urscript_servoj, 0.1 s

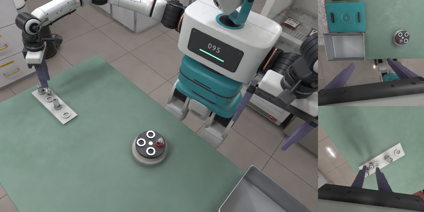R joints 113 63 -122 65 -75 79 42, 518 -535 89, 8 1 -100, 70 71 7, 36. L joints 138 51 -101 101 125 -110 53, 372 260 333, 0 0 -100, 0 -100 0, 128. Torso joints 378. Base. Camera 830 198 824, -55 -31 -78, -59 80 10
servoj([1.9671, 1.0967, -2.1331, 1.1265, -1.3041, 1.3826, 0.7396]) # right
rq_move(183) # right
servoj([2.4164, 0.8949, -1.7691, 1.7566, 2.1871, -1.9256, 0.9222]) # left
rq_move(0) # left
set_torso([0.378])
set_base([0.000, 0.000, 0.0000])

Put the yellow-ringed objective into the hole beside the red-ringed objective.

servoj([1.9328, 1.0836, -2.1295, 1.1037, -1.2926, 1.3604, 0.7288]) # right
servoj([2.4158, 0.8938, -1.7694, 1.7554, 2.1867, -1.9254, 0.9216]) # left
set_base([0.000, 0.000, 0.0001])
